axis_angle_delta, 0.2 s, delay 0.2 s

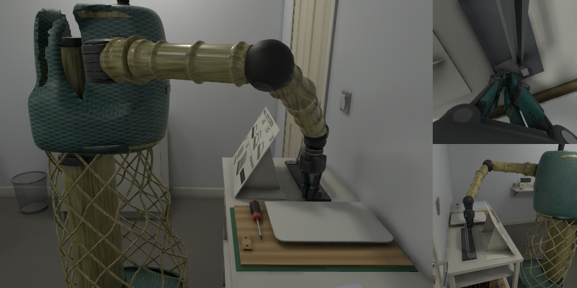R 734 -68 30, 0 0 -100, 83 -56 0, 10. Base. Camera 514 -1235 568, -10 95 -30, 99 11 1

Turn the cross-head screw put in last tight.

position: -0.6 1.1 0.0; rotation: 0.00 0.00 -1.00 46.0; gripper: 0.0
base: 0.0 0.0 0.0
